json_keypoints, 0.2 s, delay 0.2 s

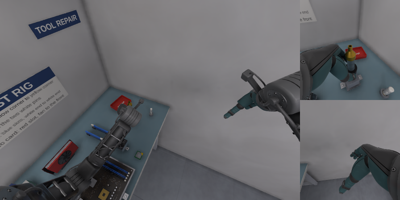R 638 -38 1162, -1 29 -96, 96 -27 -9, 96, tips 15 -12 123, 21 106 124, 4 106 125, -13 107 122. L 515 408 922, 50 5 -86, 12 -99 1, 21, tips 15 -22 124, 15 -72 126, 6 -44 63, -10 -42 57. Base. Camera 223 47 1526, 54 40 -75, 60 -80 0
{"right": {"points": [639.7, -72.5, 1276.8, 582.6, -22.2, 1167.4, 693.9, -52.9, 1156.7], "thumb": [14.9, -12.0, 123.1], "index": [21.1, 105.7, 124.2], "middle": [3.9, 106.3, 125.3], "ring": [-12.5, 106.7, 121.6]}, "left": {"points": [455.1, 401.3, 1025.3, 517.4, 387.4, 921.7, 512.6, 427.7, 921.4], "thumb": [15.2, -22.3, 124.2], "index": [14.9, -71.6, 125.6], "middle": [6.0, -44.3, 63.1], "ring": [-10.0, -42.3, 56.5]}, "base": [0.0, 0.0, 0.000]}

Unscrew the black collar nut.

{"right": {"points": [639.5, -72.6, 1276.9, 582.3, -22.3, 1167.5, 693.7, -53.0, 1156.7]}, "left": {"points": [455.7, 391.9, 1026.7, 517.3, 394.8, 923.0, 510.6, 419.2, 922.8], "thumb": [16.6, -33.5, 122.2], "index": [16.4, -58.1, 122.7], "middle": [6.0, -44.3, 63.0], "ring": [-10.0, -42.3, 56.4]}, "base": [0.0, -0.1, 0.000]}
